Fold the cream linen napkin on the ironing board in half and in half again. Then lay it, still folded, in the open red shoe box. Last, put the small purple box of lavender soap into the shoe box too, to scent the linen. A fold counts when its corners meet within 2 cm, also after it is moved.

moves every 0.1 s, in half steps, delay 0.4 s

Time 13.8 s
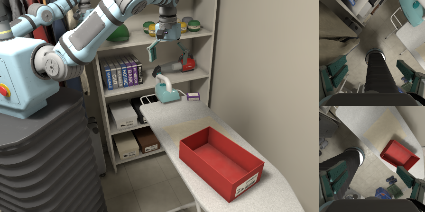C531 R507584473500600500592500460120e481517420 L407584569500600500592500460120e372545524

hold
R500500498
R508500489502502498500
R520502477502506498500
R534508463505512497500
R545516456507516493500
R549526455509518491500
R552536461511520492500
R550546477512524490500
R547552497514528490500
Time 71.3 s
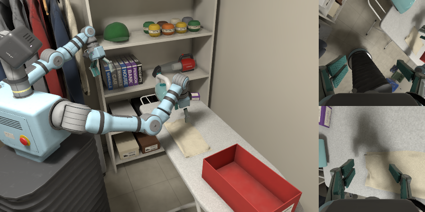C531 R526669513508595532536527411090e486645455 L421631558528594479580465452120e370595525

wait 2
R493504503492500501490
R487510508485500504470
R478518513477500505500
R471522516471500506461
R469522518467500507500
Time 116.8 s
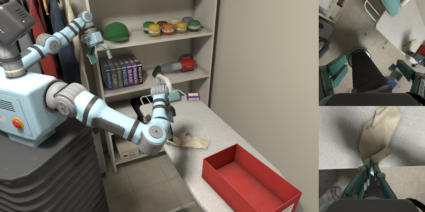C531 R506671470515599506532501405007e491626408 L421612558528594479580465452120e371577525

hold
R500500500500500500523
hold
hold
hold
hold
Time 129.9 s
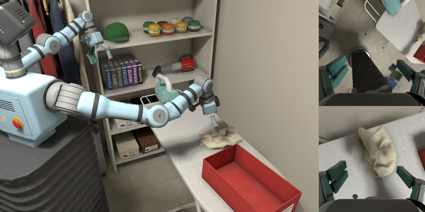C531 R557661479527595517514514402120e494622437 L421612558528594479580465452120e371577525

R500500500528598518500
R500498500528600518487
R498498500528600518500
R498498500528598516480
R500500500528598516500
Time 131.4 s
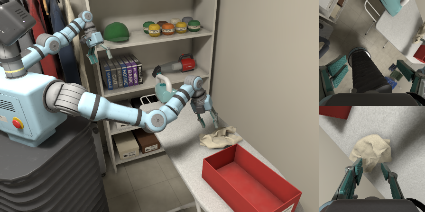C531 R553662479539592503412536532050e491628437 L421612558528594479580465452120e371577525

R478508497475512478500
R480506497479510479500
R482506497481510481500
R488504498486508488500
R494502499491504493500
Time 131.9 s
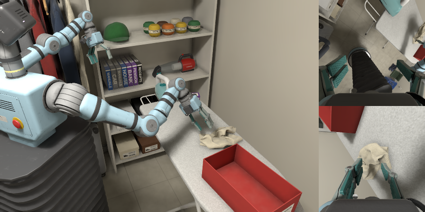C531 R547664478556580477427561532050e483638444 L421612558528594479580465452120e371577525

hold
hold
R498500500
hold
R500502498
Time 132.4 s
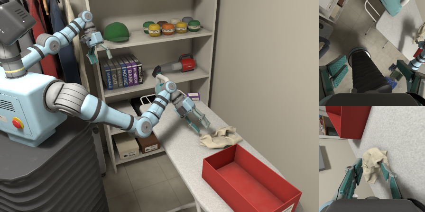C531 R544665477564568464437573528050e476644450 L421612558528594479580465452120e371577525

R507516495
R513528492
R518532490
R520528487
R524518485
R527508484
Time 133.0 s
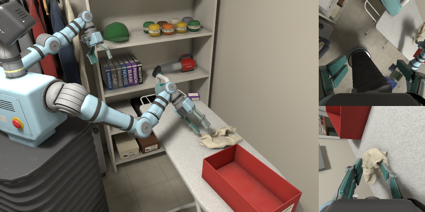C531 R544667477563568464437573527050e476645450 L421612558528594479580465452120e371577525

R527502484
R524502485500500500490
R511504494
R496506501500498498477
R489510506
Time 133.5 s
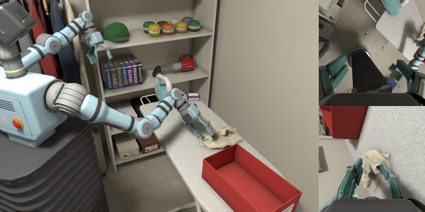C531 R551673473563568463437573527050e478644448 L421612558528594479580465452120e371577525

R487512504500500500484
R489512504
R491512503502500500481
R494510501
R496506501500500500500
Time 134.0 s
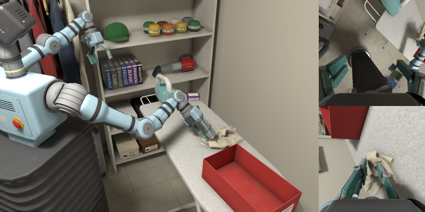C531 R553675472564568464438573527027e478644447 L421612558528594479580465452120e371577525

hold
R500496500
R498476500493494503500
R496454499489488508500
R494436497484486510500
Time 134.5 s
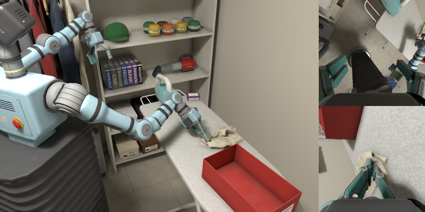C531 R551677473564568464437573528001e477645447 L421612558528594479580465452120e371577525

R492424497482484510500
R493418495480480509500
R495422495481480507500
R494438497486484502500
R496454497490488499500
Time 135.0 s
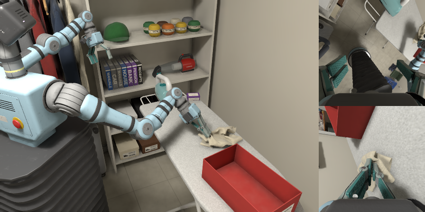C531 R550669473563569464433572518001e478643447 L421612558528594479580465452120e371577525

R498474498492494499500
hold
hold
hold
hold
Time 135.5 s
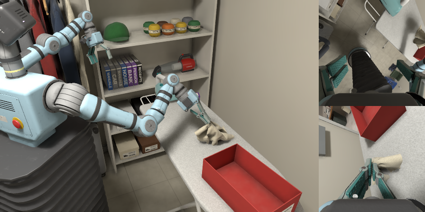C531 R548652472566567465428570498001e482640446 L421612558528594479580465452120e371577525

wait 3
R493502493506494501500
R482504485512486502500
R468508473514478504500
R455514463511474508500
R442522455502470510500
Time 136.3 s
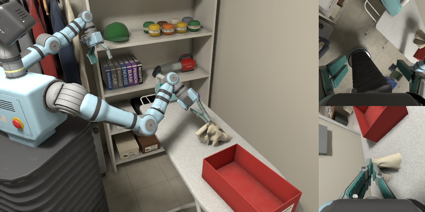C531 R548650472567566465429570495001e482639447 L421612558528594479580465452120e371577525

R436530454492470513500
R437536460484474514500
R444542467480478513500
R452548473480480513500
R455552475478482513500
